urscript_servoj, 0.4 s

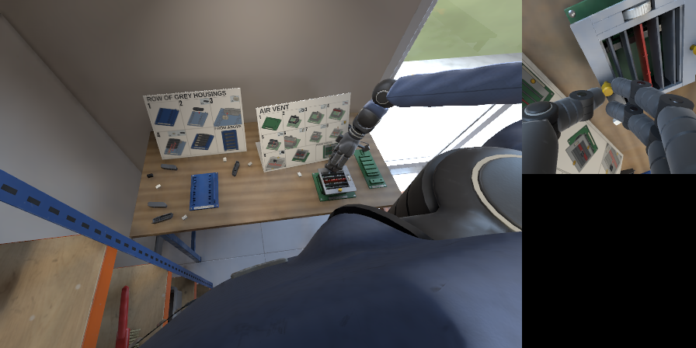R joints 83 89 -117 112 -51 4 -26, 455 -570 926, 2 31 -95, -71 68 21, 3, tips 0 -16 177, 15 12 178, -15 7 177. Torso joints 917. Camera 114 -43 1718, 47 -24 -85, -47 -88 0
servoj([1.4490, 1.5597, -2.0420, 1.9530, -0.8942, 0.0782, -0.4567])
rq_move(250)
set_thumb([0.000, -0.016, 0.177])
set_index([0.015, 0.012, 0.178])
set_middle([-0.015, 0.007, 0.177])
set_torso([0.917])

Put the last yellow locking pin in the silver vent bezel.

servoj([1.4585, 1.5748, -2.0207, 1.9698, -0.9249, 0.0803, -0.4508])
rq_move(255)
set_thumb([0.000, -0.012, 0.175])
set_index([0.015, 0.005, 0.176])
set_middle([-0.015, 0.008, 0.177])
